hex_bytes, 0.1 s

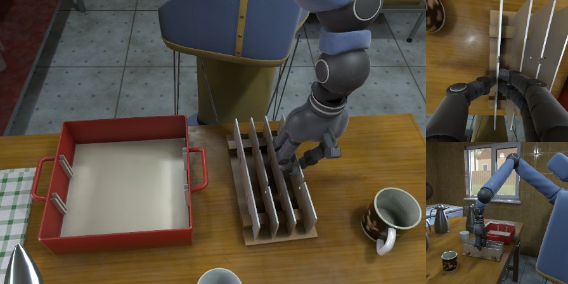R 186 636 414, -6 100 1, -99 -5 -11, 0, tips 0 -11 177, 15 10 178, -15 11 178. Camera 714, 1 81 59, 100 -1 0

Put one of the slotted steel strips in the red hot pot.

800800800800800800FFF8008437D68007CF7EA8007CE7E4
